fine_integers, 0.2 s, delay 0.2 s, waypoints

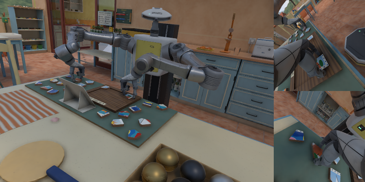R 524 -309 26, -1 0 -100, -100 -4 1, 28, tips 13 18 134, 16 78 135, 7 47 78, -11 44 69. L 493 129 37, 0 5 -100, 5 100 5, 43, tips 12 -9 134, 17 -88 136, 7 -47 76, -11 -43 68. Base. Camera 1250 690 444, -77 -52 -37, -58 81 8
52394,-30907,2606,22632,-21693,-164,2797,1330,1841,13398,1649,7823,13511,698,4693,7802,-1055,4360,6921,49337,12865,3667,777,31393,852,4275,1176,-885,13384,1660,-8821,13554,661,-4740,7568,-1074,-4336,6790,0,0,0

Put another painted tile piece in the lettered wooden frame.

52345,-30938,3872,22627,-21687,-173,1297,1429,3188,13202,1749,6610,13312,698,4692,7380,-1055,4358,6524,49366,12938,4387,914,31386,852,3946,1262,-1150,13385,1664,-8842,13554,661,-4722,8050,-1074,-4360,7084,-1,-9,6
